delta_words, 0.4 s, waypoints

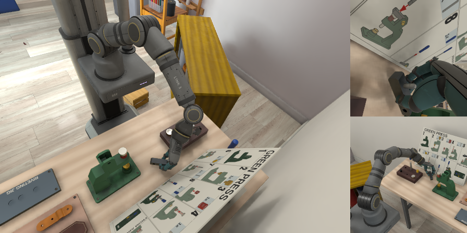R 33 631 258, -48 88 2, -3 0 -100, 14, tips 14 27 104, 21 53 105, 4 53 105. Base. Camera 672, 10 80 60, 99 -12 0

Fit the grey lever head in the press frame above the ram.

R left 47 up 138 near 14 ccw 24 close 14t501524490i497488496m500487494 B500500500
